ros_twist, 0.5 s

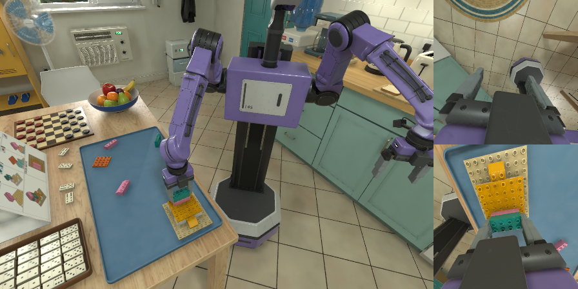R 512 -260 75, 0 0 -100, 66 -75 0, 62. L 441 408 240, 0 0 -100, 0 -100 0, 94. Base. Camera 1012 -56 720, -78 -12 -62, -18 98 3

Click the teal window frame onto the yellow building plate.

right_twist: {linear: {x: 0.000, y: -0.001, z: 0.030}, angular: {x: 0.00, y: 0.00, z: 0.00}}
right_gripper: {position: 0.077}
left_twist: {linear: {x: 0.000, y: 0.000, z: 0.000}, angular: {x: 0.00, y: 0.00, z: 0.00}}
left_gripper: {position: 0.094}
cmd_vel: {linear: {x: 0.000, y: 0.000}, angular: {z: 0.000}}
